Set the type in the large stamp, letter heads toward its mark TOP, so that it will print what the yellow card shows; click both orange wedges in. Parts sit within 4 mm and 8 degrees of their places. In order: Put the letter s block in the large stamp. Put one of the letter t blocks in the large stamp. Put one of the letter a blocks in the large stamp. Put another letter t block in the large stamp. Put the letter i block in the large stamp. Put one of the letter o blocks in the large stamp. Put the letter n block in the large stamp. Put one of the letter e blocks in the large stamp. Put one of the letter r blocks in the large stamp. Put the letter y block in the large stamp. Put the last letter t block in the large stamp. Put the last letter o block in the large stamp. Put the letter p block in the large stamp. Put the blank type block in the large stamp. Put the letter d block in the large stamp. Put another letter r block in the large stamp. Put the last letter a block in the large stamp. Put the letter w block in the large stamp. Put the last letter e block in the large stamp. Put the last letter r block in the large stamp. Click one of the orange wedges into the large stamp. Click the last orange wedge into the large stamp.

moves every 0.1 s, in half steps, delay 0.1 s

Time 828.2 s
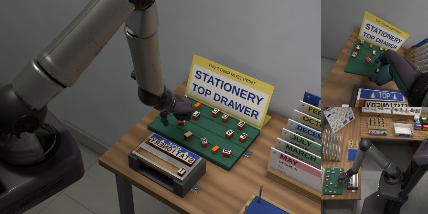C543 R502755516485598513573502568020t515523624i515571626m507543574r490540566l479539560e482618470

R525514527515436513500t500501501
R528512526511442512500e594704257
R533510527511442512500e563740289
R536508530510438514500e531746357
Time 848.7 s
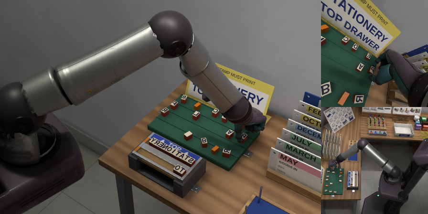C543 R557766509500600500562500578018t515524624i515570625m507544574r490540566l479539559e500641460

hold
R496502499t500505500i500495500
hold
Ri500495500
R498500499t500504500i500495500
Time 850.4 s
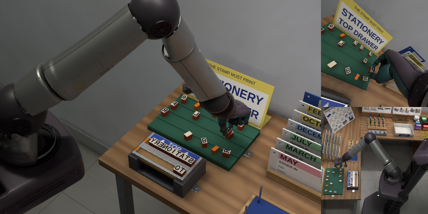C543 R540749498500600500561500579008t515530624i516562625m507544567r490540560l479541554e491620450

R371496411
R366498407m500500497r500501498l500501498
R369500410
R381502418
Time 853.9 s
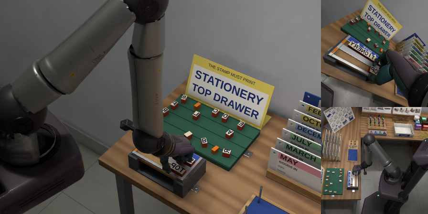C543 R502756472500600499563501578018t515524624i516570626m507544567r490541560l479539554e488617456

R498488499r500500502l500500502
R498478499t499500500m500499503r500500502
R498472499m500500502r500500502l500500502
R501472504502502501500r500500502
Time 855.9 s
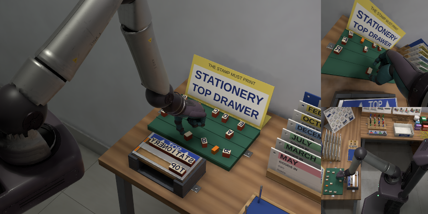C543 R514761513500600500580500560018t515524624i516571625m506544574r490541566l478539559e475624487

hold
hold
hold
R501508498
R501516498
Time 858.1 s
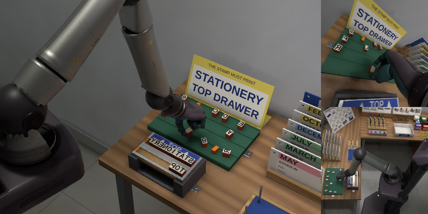C543 R514762512500600500580500560009t515530624i515565626m506544574r490541566l478539559e475625487

R478434449500488500500t501516495i502484495m500500497
R468442423500484500500t501516495i502484495m500500497r500500497l501500497
R460456401500480500500t502516495m500500497r500500497l501501497
R453470389501476503500m500500497e522462410
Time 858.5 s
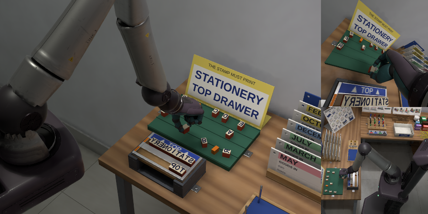C543 R510751504501600500576500565007t515532624i515563625m506544570r490541562l479539556e474615479

R451484384501476503500m500500497r499500497l500500498e527476414
R449492383501476503500m500500497l500500498e530486417
R452500393500478500500m500500497r500501497e532496424
R460504408500480500500e531502436
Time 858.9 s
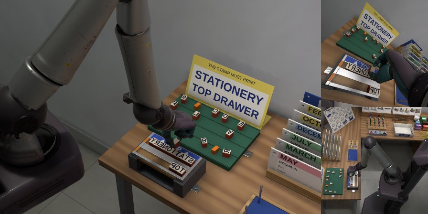C543 R503749485500600500567500575007t515532624i515563625m506544567r490540559l479540553e478610465

R472504437500486500500m500500497r500501498l500501499e522506457
R483506461e516506476
R491506482499496502500e510506488
R496508492m500501499r500501499l500501499e509508497
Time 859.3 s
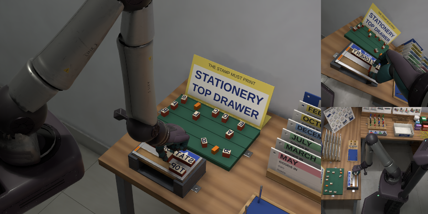C543 R498749475501600500561500579007t515532624i515563625m506544564r490542557l479540552e482610456

Re506506500
R499504497
hold
hold
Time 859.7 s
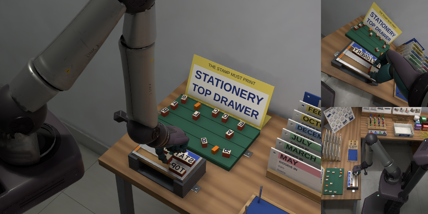C543 R498750475500600500560500580007t515532624i515563625m506545563r490542556l478541551e483611456

hold
R499504497504500499500
R499508496506502500500
R499516496
R499522496
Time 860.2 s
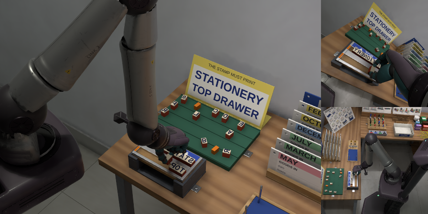C543 R498751474500600501560500580007t515532624i515563625m506545563r490542556l478541551e484612455

R499524496
R501522496
R503518497
R503512497
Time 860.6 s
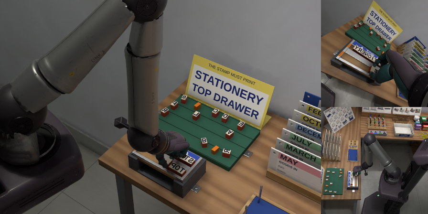C543 R498755474500600502561498579007t515532624i515563625m506545563r490542556l478541551e487617456

R501508496
hold
hold
hold
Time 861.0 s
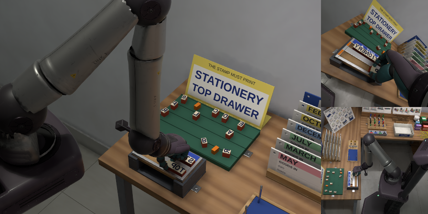C543 R499757474500600502561498579007t515532624i515563625m506545563r490542556l478541551e489619456

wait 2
Rt500508498i501492498
Rt500499500i500499500
Rt500498500i500502500
Rt500496500i500504500
Rt500494500i500505500m500500502r500499502l500499501
Ri500505500m500499507r500497503l501497503
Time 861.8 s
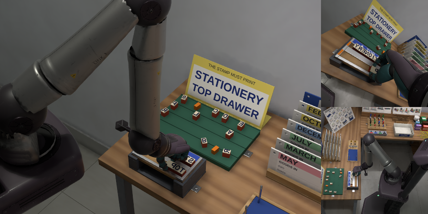C543 R499757474500600502561498579011t515529624i515566625m506545563r490542556l478541551e489619456

Ri500502500m500498507r500499506l500498505
Rm500499507r500499504
R498494499m500500505r500500503l500500502
R498486499m500500502r500500502l501500502
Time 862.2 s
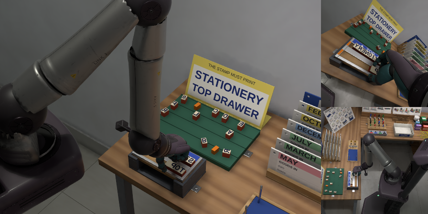C543 R499757473500600502561498579017t515524624i515570625m506543569r490540561l478539555e489619456

R498476499m500500502r500500502
R498470499m500500502r500500502
R503470505r500500502l500500502
R512474514r500500502
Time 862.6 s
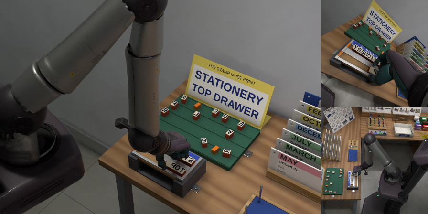C543 R499754474500600502561498579018t515524624i515570625m506543573r490540564l479539557e487616455

R528480536500498500500
R550488562l500500501
R567494586500496500500
R581498603500496500500
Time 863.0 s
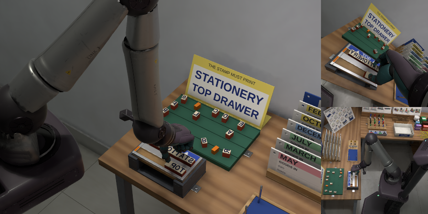C543 R503751478500600502560498580018t515524624i515570625m506543574r490540566l479539559e484612455

R586498613498494499500
R589498616
R593496618499496497500
R593498618501496498500
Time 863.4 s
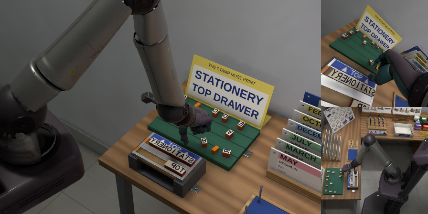C543 R517751496499600501558499581018t515524624i515570625m506543574r490540566l479539560e484614459

R593502618501496498500
R591514617500494500500
R589530610
R582550599499496497500
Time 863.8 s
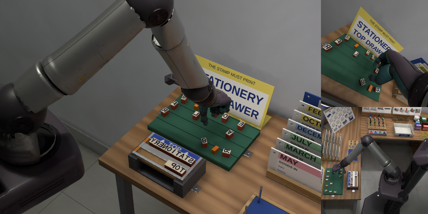C543 R530751514499600501556500583018t515524624i515570625m506543574r490540566l479539560e492623458

R564552575
R539542548
R520526523
R508516509
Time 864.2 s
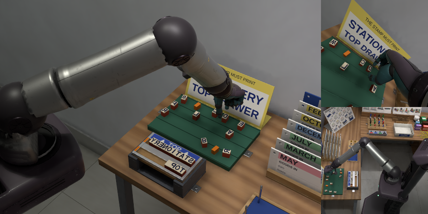C543 R543759530500600500554501584018t515524624i515570625m506543574r490540566l479539560e502642453

R501512503
R500510500
hold
hold
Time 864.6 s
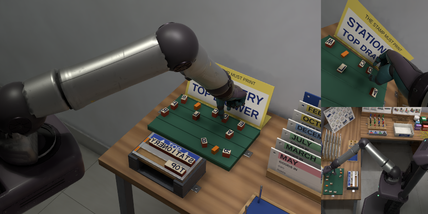C543 R545762531500600500554500584018t515524624i515570625m506543574r490540566l479539560e502645454

hold
hold
R497506501500498500500
R497514503500496500500
R497520501
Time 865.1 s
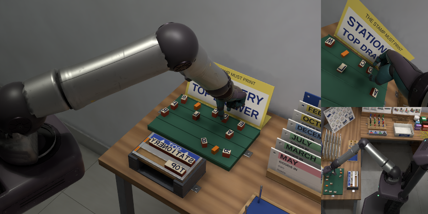C543 R545763531500600500554500584018t515524624i515570625m506543574r490540566l479539560e503646455

R498520499
R500512500
hold
hold
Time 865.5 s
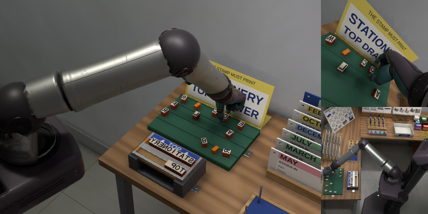C543 R545766532500600500553500585018t515524624i515570625m506543574r490540566l479539560e503649454

hold
R498500499t500504500i500495500
R498502499
Rt500504500i500495500
Rt500504500i500495500
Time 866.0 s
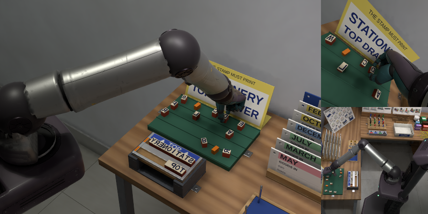C543 R545766532500600500553500585015t515526624i515567625m507543574r490540566l479539560e504649455

R499492497i500495500
R497484497t500504500i500497500
R499468497t500505499i501494498m500500499e503492470
R497452497t501511497i502488496m500500497r500500497l501500498e502482467
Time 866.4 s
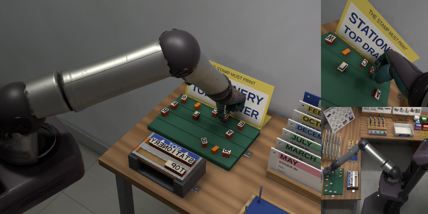C543 R545766532500600500553500585009t515529625i515563626m507543574r490540566l479539560e503649454

R491440489502500501500t501516495i503483494e496462467
R478432476m500500497r500500497l501500497e483434480
R454436452t501517494i502483494m500500497r500500497l501500497e462400501
R432442430500502500500m500500497e437374533
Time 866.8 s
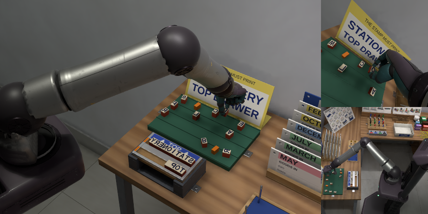C543 R544757530500600500553500585007t515530624i516562625m507543571r491540563l479539557e503643450

R412456407500504500500t502517495i503483494m500500497r500500497l500500498e415368563
R404470394499506502500m500500497r499500497l500500498
R400482386499508502500
R400490384m500500497r500501498l500501498
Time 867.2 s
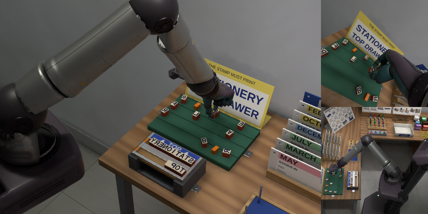C543 R533750520501600501553499585007t515530624i515562625m507544568r491540560l479539555e490622458

R399496382498506499500
R398500384498506499500m500500497r500501498
R396500383500506500500
R400500386499506502500m500501498r499501499l500501499
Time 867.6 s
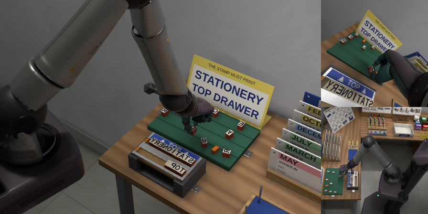C543 R515748499500600501557499582007t515530624i515562625m507544564r490541557l479540552e481612463

R407500395
R419504411499504502500
R444506438r500502499l500501499
R466506462
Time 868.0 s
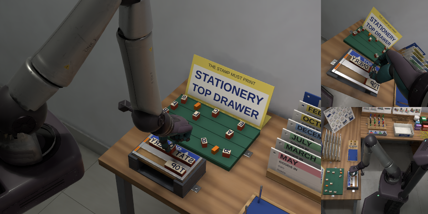C543 R499748481500600501559499581008t515530624i515562625m507545562r490541556l478541551e479610461

R483506482
R492506491
R497506497
R499504497
